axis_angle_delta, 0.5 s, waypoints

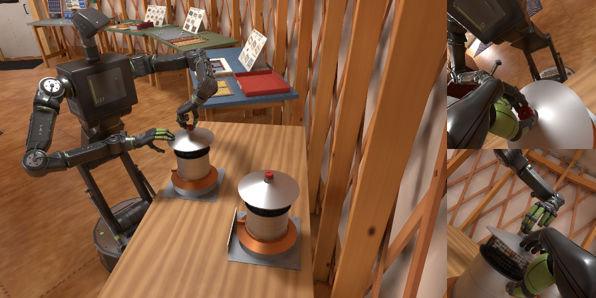R 404 67 238, 44 65 -62, 34 52 78, 70, tips 15 4 124, 21 90 125, 4 88 125, -12 90 122, -28 91 108. L 466 153 314, 1 -1 -100, 89 46 0, 19, tips 22 -29 124, 24 -65 125, 5 -61 124, -10 -41 57, -22 -41 52. Base. Camera 1429 -598 943, -60 60 -53, 72 69 -4

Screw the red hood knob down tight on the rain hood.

right position: 0.1 0.0 -0.7; rotation: -0.61 0.79 -0.10 1.4; gripper: 5.4; thumb: 0.0 0.0 0.0; index: 0.0 0.0 0.0; middle: -0.1 -1.2 -0.1; ring: 0.0 0.0 0.0; little: 0.0 0.0 0.0
left position: -0.1 0.1 -0.2; rotation: 0.42 0.51 -0.75 0.3; gripper: 4.3; thumb: -0.3 1.3 0.0; index: 0.0 -1.2 0.0; middle: 0.0 -1.5 0.0; ring: 0.0 0.1 0.3; little: 0.0 0.0 0.2
base: 0.0 0.0 0.0
